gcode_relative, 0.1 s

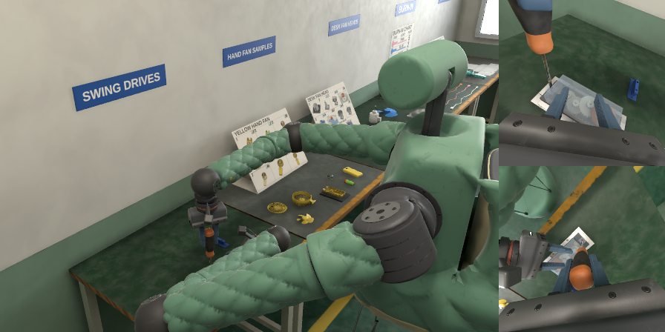R 640 14 180, -1 1 -100, 68 73 -1, 29. L 620 -56 65, 81 11 -57, 14 -99 0, 48. Base. Camera 14 1001 1022, 39 -80 -45, -90 -44 0

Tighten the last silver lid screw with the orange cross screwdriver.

T1 G91 G1 X1.0 Y0.7 Z-0.1 A0.0 B-0.1 C-12.1 S0.5
